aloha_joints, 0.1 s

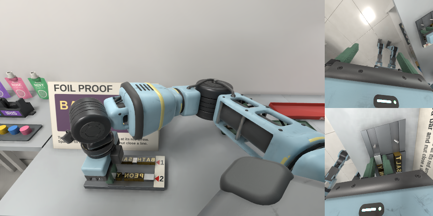R joints 111 28 -80 108 82 -97 31, 465 -87 838, 0 1 -100, 74 -67 -1, 22. L joints 157 48 -85 115 126 -107 74, 380 209 1106, -1 0 -100, 0 -100 0, 110. Torso joints 333. Base. Head -40 38. Camera 204 -56 1247, 60 -51 -61, -64 -76 0
[2.737, 0.835, -1.477, 2.003, 2.198, -1.870, 1.287, 1.00, 1.938, 0.490, -1.404, 1.894, 1.438, -1.689, 0.544, 0.20, 0.333, 0.000, 0.000, 0.000, -0.701, 0.660]

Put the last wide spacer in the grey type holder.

[2.737, 0.835, -1.477, 2.002, 2.197, -1.870, 1.286, 1.00, 1.939, 0.488, -1.403, 1.892, 1.439, -1.690, 0.543, 0.00, 0.333, 0.000, 0.000, 0.000, -0.699, 0.659]
